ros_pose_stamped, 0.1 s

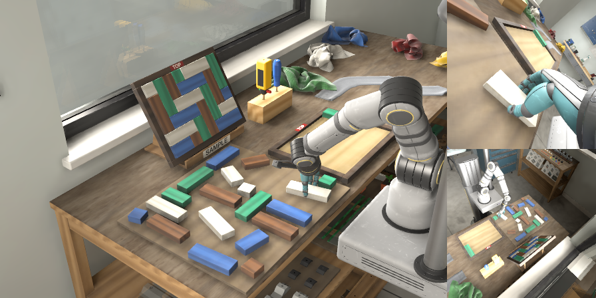R 351 35 30, 0 0 -100, 21 -98 0, 36, tips 13 14 105, 18 63 105, 3 63 105. Base. Camera -294 1177 959, 55 -65 -52, -78 -63 -3
pose: {position: {x: 0.3513, y: 0.0347, z: 0.0297}, orientation: {x: -0.994, y: -0.107, z: 0.000, w: 0.000}}
gripper: {position: 0.0363}
thumb: {thumb_x: 0.0130, thumb_y: 0.0141, thumb_z: 0.1047}
index: {index_x: 0.0176, index_y: 0.0628, index_z: 0.1054}
middle: {middle_x: 0.0034, middle_y: 0.0633, middle_z: 0.1054}
base: {forward: 0.0000, left: 0.0000, turn_left: 0.000}

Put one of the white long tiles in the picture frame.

pose: {position: {x: 0.3513, y: 0.0347, z: 0.0354}, orientation: {x: -0.994, y: -0.107, z: 0.000, w: 0.001}}
gripper: {position: 0.0213}
thumb: {thumb_x: 0.0140, thumb_y: 0.0283, thumb_z: 0.1025}
index: {index_x: 0.0172, index_y: 0.0533, index_z: 0.1033}
middle: {middle_x: 0.0035, middle_y: 0.0579, middle_z: 0.1042}
base: {forward: 0.0001, left: 0.0002, turn_left: 0.001}
